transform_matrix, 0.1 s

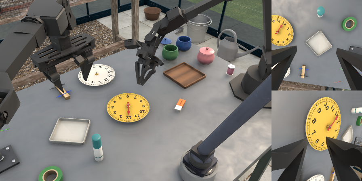R 348 -106 70, -18 64 -75, -21 72 66, 30. L 305 175 237, -1 -3 -100, -3 100 -3, 66. Camera -184 406 636, 57 -52 -64, -67 -74 0
right matrix: -0.961 -0.206 -0.182 0.348 -0.275 0.719 0.639 -0.106 0.000 0.664 -0.747 0.070; gripper: 0.030
left matrix: -1.000 -0.027 -0.013 0.305 -0.026 0.999 -0.030 0.175 0.014 -0.029 -0.999 0.237; gripper: 0.066

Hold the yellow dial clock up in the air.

right matrix: -0.954 -0.211 -0.213 0.348 -0.300 0.655 0.694 -0.108 -0.007 0.726 -0.688 0.051
left matrix: -1.000 -0.027 -0.014 0.305 -0.027 0.999 -0.030 0.175 0.014 -0.030 -0.999 0.237
